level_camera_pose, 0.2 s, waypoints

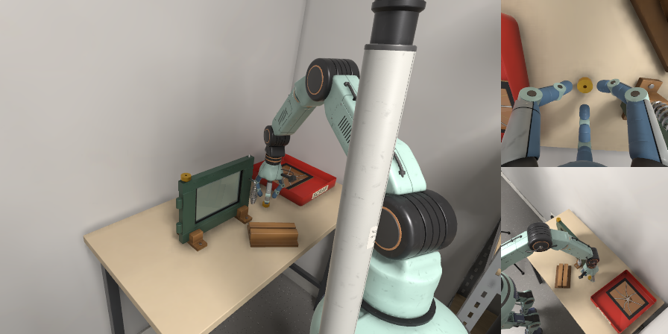R 135 642 997, 0 100 0, -91 0 -41, 44, tips 0 -30 146, 26 15 147, -26 15 147. Base. Camera 1450, 5 46 88, 99 -11 0
R534661499500600500409500459044t500500500i500500500m500500500 B500500500

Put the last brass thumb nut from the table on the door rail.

R534663499500600500409500459035t500502499i497498499m503498499
